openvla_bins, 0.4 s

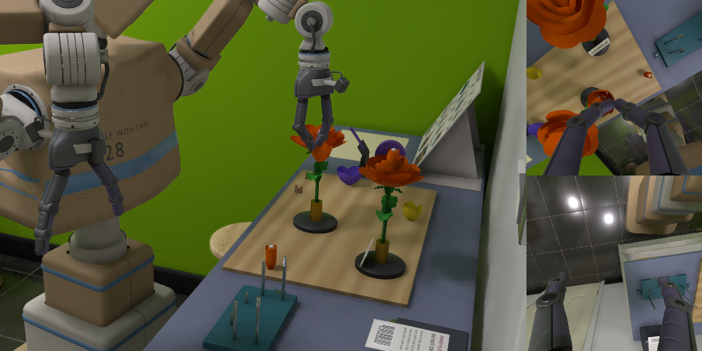R -255 69 939, -4 93 37, 50 -30 81, 126, tips 0 -74 146, 0 74 147. L 100 -64 1304, 2 95 31, -76 22 -61, 0, tips 0 8 145, 0 -6 146. Base. Camera 651, 4 -93 -36

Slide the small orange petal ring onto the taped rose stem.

128 128 128 128 128 128 255 128 128 128 128 128 128 134 93 144 129 88 113 1 128 128 128 128 128 128 128 128 128
